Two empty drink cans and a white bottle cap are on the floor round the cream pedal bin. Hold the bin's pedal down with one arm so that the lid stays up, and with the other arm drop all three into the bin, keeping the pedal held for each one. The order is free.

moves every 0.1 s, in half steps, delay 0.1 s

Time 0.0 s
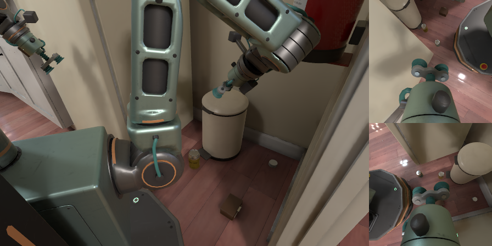C539 R520581385453576545568499573040e491498344 L395565406550586507462529412040e319517342

hold
R500506500 L500506500
R500518500e500518500 L500518500e500518500
R500530500e499532498 L500530500e502532499
R500530500e498534496 L500530500e502534499
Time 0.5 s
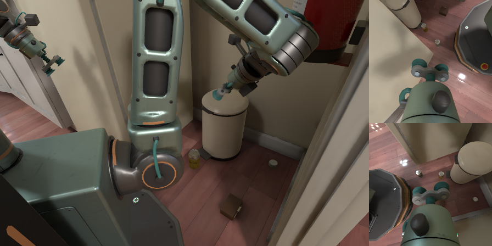C539 R520585385453576545568499573040e491502344 L395569407550586507462529412040e319521342

R500516500e499518498 L500516500e502518499
hold
hold
R480514506499500489500
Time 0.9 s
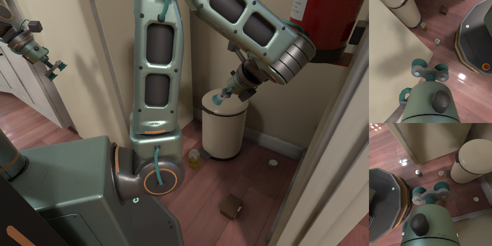C539 R520587385453576545568498574040e491504344 L395571407550586507462529412040e319523341

R458532515498500479500
R446544530493500470500
R447556546490500467500
R457566561488498468500
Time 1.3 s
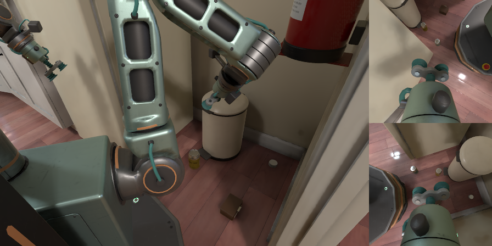C539 R511596391469586541567489574040e471507356 L395571407550586507462529412040e319523341

R467578567489496470500e418558597
R480586565492496477500e446564596
R487594561494496480500e467568592
R493596556496496484500e482568586
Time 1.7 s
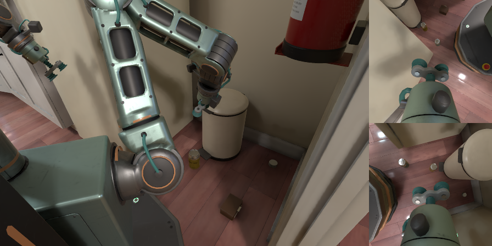C539 R505614404484593534562483577040e459520376 L395571407550586507462529412040e319523341

R494598553497496486500e488572581
R495600550498496488500e491578577
R495600547499494489500e487582570
R496600545500494487500
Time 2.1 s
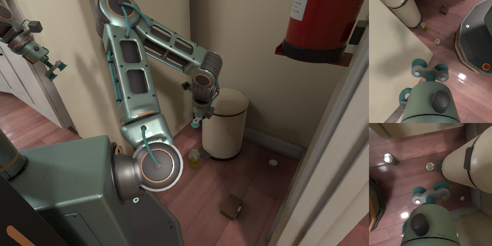C539 R504635414492595530557479580040e456536393 L395571407550586507462529412040e319523341

R494602546500496487500
R494600546501496488500
R495602543501496488500e479594542
R495604543501496488500e478598536
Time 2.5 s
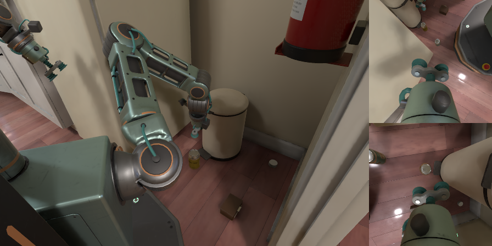C539 R503657423499596529552475582040e451555403 L395571407550586507462529412040e319523341

R495600543499496489500e478594527
R495588539500496491500e481584519
R496570531501496493500
R499540519502498495500
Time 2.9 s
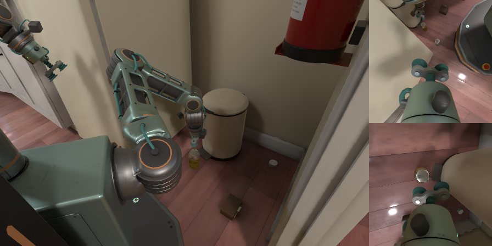C539 R502674429504596528548474584040e448570407 L395571407550586507462529412040e319523341

hold
hold
hold
hold
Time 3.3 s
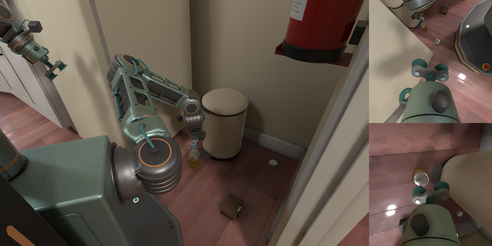C539 R502677431506596528547472584040e447575408 L395571407550586507462529412040e319523341

hold
R498522505
R495544512500500500460
R496552513 L500500500
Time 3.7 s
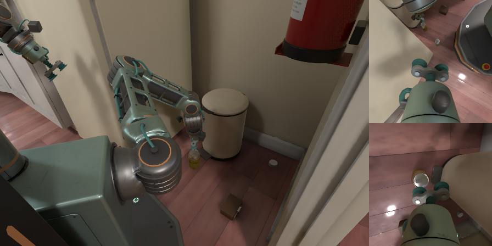C539 R502680432506596528547472584040e447576408 L395571407550586507462529412040e319523342

R497546511
R498540510
R500534509e502532504
R500528509
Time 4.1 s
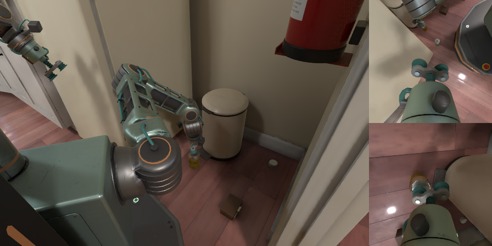C539 R502690434506596528547472584000e448583410 L395571407550586507462529412040e319523341

R499524507
R500514504
hold
hold
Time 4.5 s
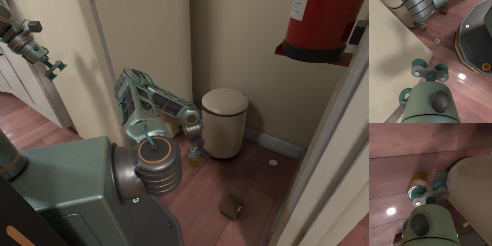C539 R502694435506596528547473584000e449587410 L395571406550586507462529412040e319523341

R501498502
hold
hold
R504482491506502499500
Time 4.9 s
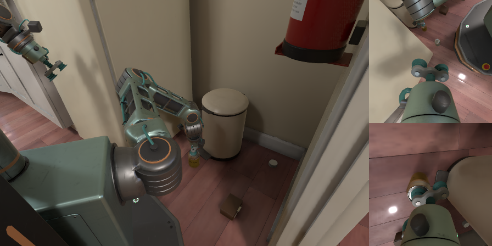C539 R502694435505597526547475585000e450587410 L395571406550586507462529412040e319523341

R509466479504502500500
R526466455499502503500
R543480435496504505500e537488510
R566488432495506503500e558500515
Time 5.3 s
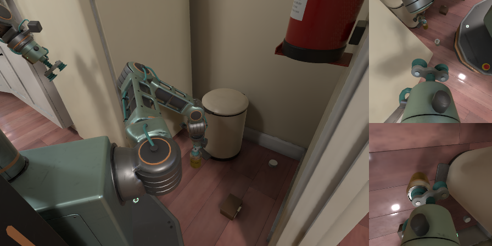C539 R507688427502598522550480585000e455582412 L395571406550586507462529412040e319523341

R583490439495504498500e569504516
R597494456496504497500e580508515
R602496471500504496500e582512511
R606498479502504495500e587512507
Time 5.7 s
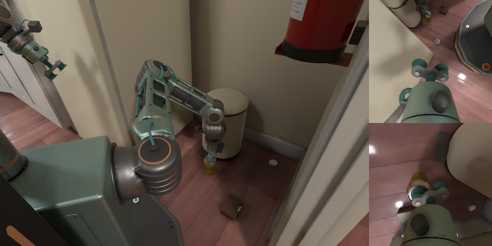C539 R523686417501599516552486584000e468583414 L395571406550586507462529412040e319523341

R603500480505504493500e582518502
R589510485505504493500
R567522490
R538530496
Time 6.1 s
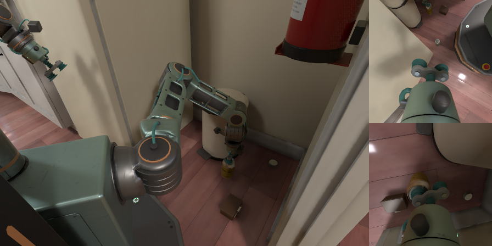C539 R543688414503599515554486583000e486586415 L395571406550586507462529412040e319523341

R515532499
R501530502
R498526501
R500514500
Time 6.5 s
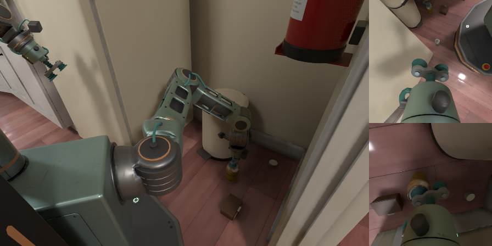C539 R546694413503599514554486583000e492591414 L395571406550586507462529412040e319523341

R500504500502500499530
R500500500
hold
hold
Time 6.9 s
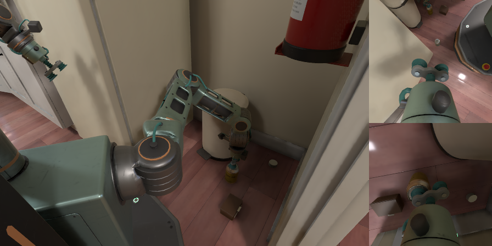C539 R546695413503599513554487583040e492593414 L395571406550586507462529412040e319523341

hold
hold
R497470499501502497500
R493438499501504497500e472460503
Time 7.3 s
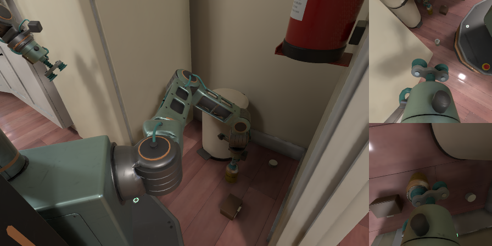C539 R546695413504599515554485583040e492593414 L395571407550586507462529412040e319523341

R486412498500508496500
R478404498499514494500
R478394500499516494500
R481392503498516496500e451418485
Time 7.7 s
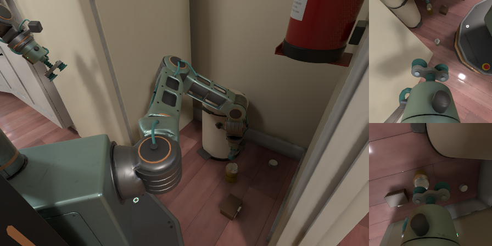C539 R542673413510598515560483578040e481576414 L395571407550586507462529412040e319523342

R489394508496516502500e463424481
R495394516496516505500e477426478
R502396526497516506500e492426475
R504400534496516509500e502430474
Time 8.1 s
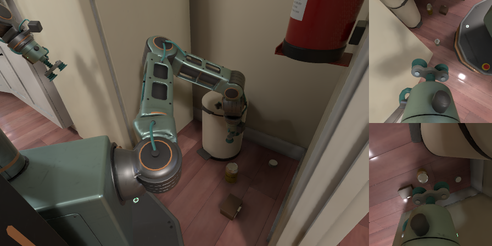C539 R541651416509599512569485571040e475559409 L395571406550586507462529412040e319523341

R506406546497518511500e515436472
R506412560498518513500e526442473
R502424573498518514500e537454476
R499436584500520513500
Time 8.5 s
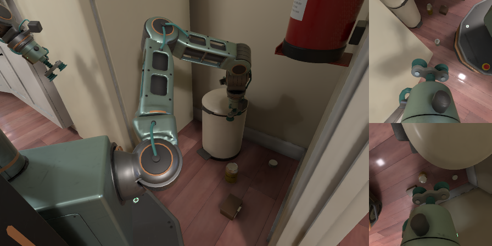C539 R542634426503600509578493563040e478549405 L395571406550586507462529412040e319523341

R492448592503522514500
R485458596505522513500
R482468586506520512500
R484476569506516511500e545488483
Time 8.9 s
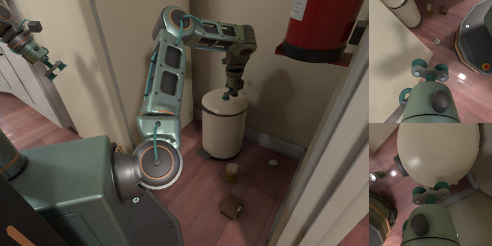C539 R539623448493599510587501549040e491542400 L395571407550586507462529412040e319523341

R490486541504510507500e529490487
hold
R498498501
hold
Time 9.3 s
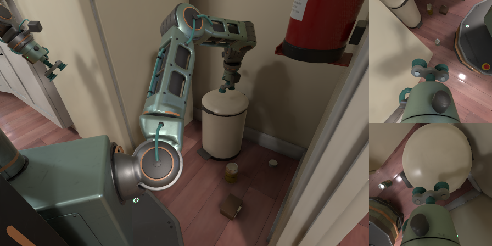C539 R538621453491599512589503545040e495541398 L395571407550586507462529412040e319523341

R500504500
R495520503e496504502
R488538504e496506505
R487546505e493512508
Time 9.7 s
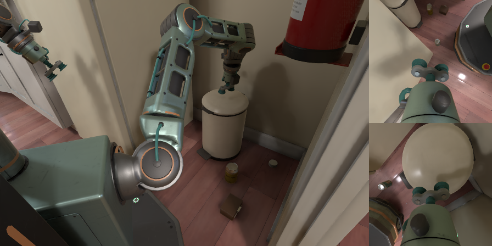C539 R537624453491599512589503545040e495541399 L395571406550586507462529412040e319523341

R487546505502500499460
R491540505
R494532505500500500500
R497526504
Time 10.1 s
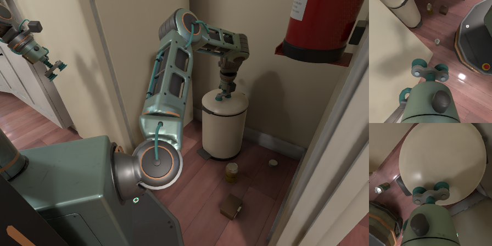C539 R535633454491599513589502545000e493545401 L395571406550586507462529412040e319523341

R499522503
R498512501
R500506500
hold
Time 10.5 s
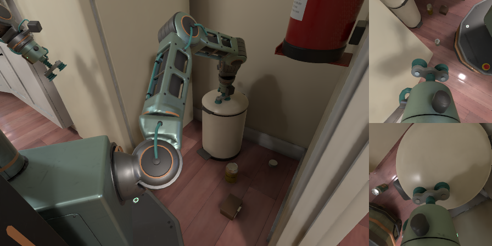C539 R534636455493599513589501545000e493547403 L395571406550586507462529412040e319523341

hold
R489504492
R476504485
R459504474
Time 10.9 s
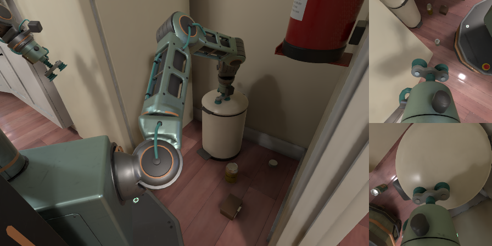C539 R533636454493599513590500544000e491547403 L395571406550586507462529412040e319523341

R444504466498498505500
R430504457498496505500e435482493 L500500500
R422502455
R417504453
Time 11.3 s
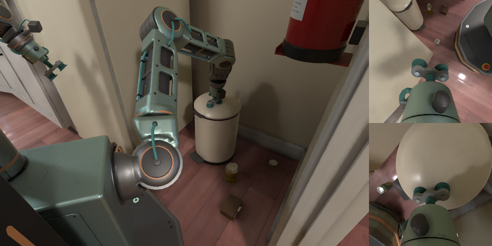C539 R522636447493599513589500545000e480543401 L395571406550586507462529412040e319523342

R416504451498496505500
R415504450
R415504450e427486473
R418504450498498505500e429490472
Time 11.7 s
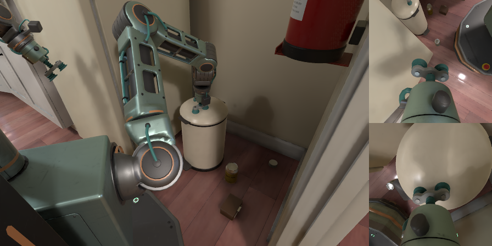C539 R505636437493599513589500546000e464538397 L395571406550586507462529412040e319523342

R419504452e444480466
R430504460e467470463
R441504465498496505500e482468465
R457504473e492474472
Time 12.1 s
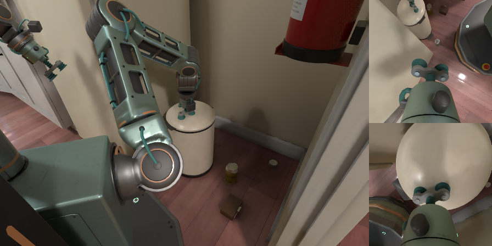C539 R490636427492599513588501547000e450533388 L395571406550586507462529412040e319523341

R467504481e497482481
Re505488493
R490502494498500505530
hold
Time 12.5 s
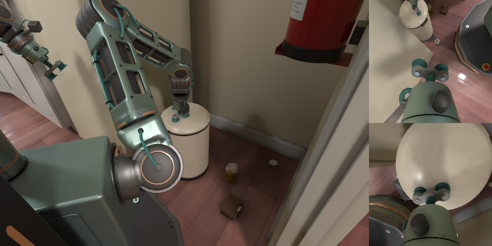C539 R486636425493599513588500548000e449531385 L395571406550586507462529412040e319523341

hold
hold
hold
hold
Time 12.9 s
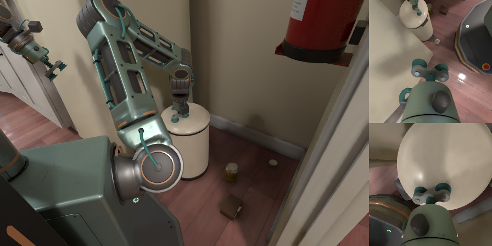C539 R485637425491599512588502548040e449531385 L395571406550586507462529412040e319523341

R501502502500500500500
hold
R500500500
hold
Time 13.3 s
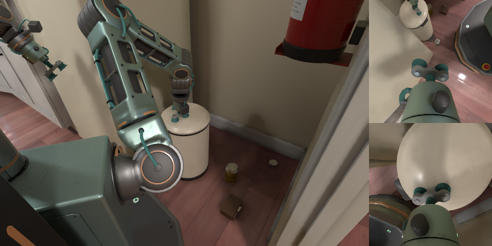C539 R485637425491599512588502548040e450531385 L395571407550586507462529412040e319523341

hold
R512480485504496503500e530468480
R527462466507490505500e551446464
R547464439512484510500e568448467
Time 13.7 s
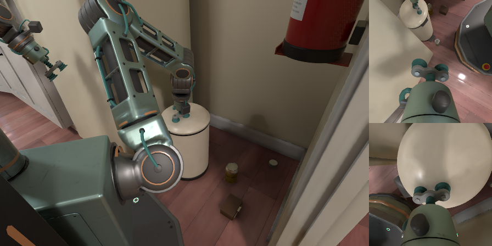C539 R487634423489598514587503549040e452528384 L395571407550586507462529412040e319523341

R561486423514478513500e586464482
R565510417516474514500
R560528421518472513500
R550544431518470513500
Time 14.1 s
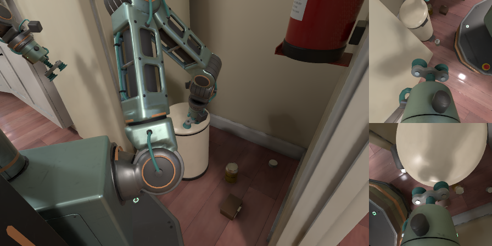C539 R499632407478595523578503563040e470520379 L395571406550586507462529412040e319523342

R541558440518470513500
R527574452520468512500
R514584461521468509500
R493592470522468504500
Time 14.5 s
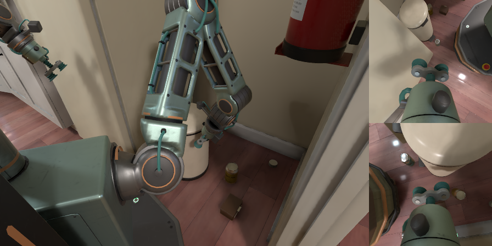C539 R507645396463588530562499579040e501525382 L395571406550586507462529412040e319523341

R476596476521470501500
R459596483521470496500
R445590490519470493500e551606537
R430584496518470486500e521600545
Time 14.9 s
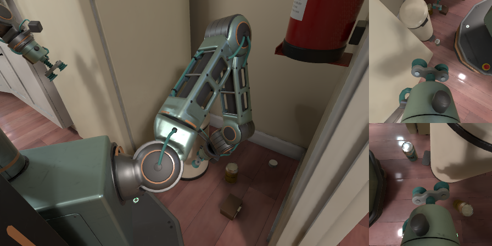C539 R501665391456583534543486589040e524546389 L396571406550586507462529412040e319523341

R422576502516470483500e493590551
R414560509513470482500
R413544516511472478500
R414528522509472477500
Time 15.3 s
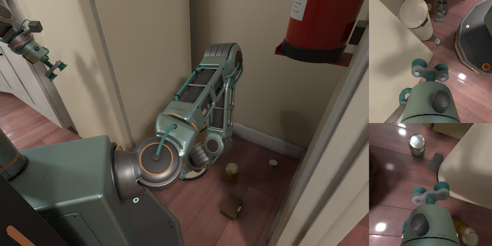C539 R484680392459585534521473594040e523565399 L396571407550587507462529412040e319523341

R414516525508472476500
R415502528505472475500
R419492531504474473500
R422482532502474474500
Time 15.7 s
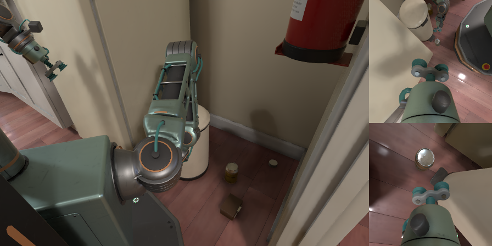C539 R466683397468590530496467594040e494565410 L395571407550587507462529412040e319523341

R426476532502474474500e297438452
R439476525501478477500e341448441
R453480518500484482500e399460449
R474488511499490489500e456476471
